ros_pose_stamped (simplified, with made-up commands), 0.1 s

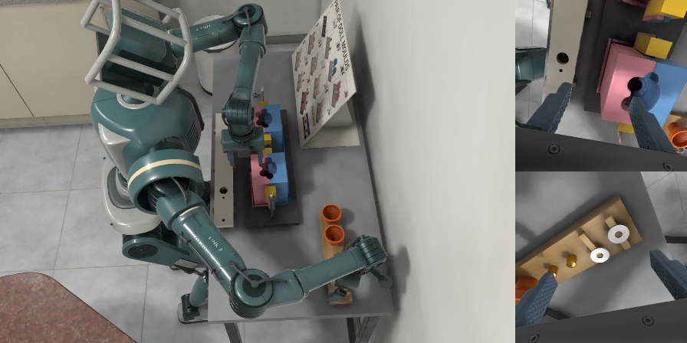R 413 -429 63, -26 17 -95, -53 -84 -1, 110. L 259 -77 179, 1 0 -100, 98 -19 1, 68. Base. Camera 149 -899 1378, 9 54 -84, 97 -24 -5
right_pose: {position: {x: 0.4128, y: -0.4295, z: 0.0632}, orientation: {x: -0.949, y: 0.275, z: 0.150, w: 0.047}}
right_gripper: {position: 0.1100}
left_pose: {position: {x: 0.2586, y: -0.0773, z: 0.1792}, orientation: {x: 0.771, y: 0.637, z: 0.003, w: 0.002}}
left_gripper: {position: 0.0681}
base: {forward: 0.0000, left: 0.0000, turn_left: 0.000}

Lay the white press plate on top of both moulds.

right_pose: {position: {x: 0.4126, y: -0.4295, z: 0.0633}, orientation: {x: -0.949, y: 0.275, z: 0.149, w: 0.046}}
left_pose: {position: {x: 0.2272, y: -0.0215, z: 0.1722}, orientation: {x: 0.773, y: 0.634, z: 0.003, w: -0.001}}
base: {forward: -0.0002, left: 0.0001, turn_left: 0.000}
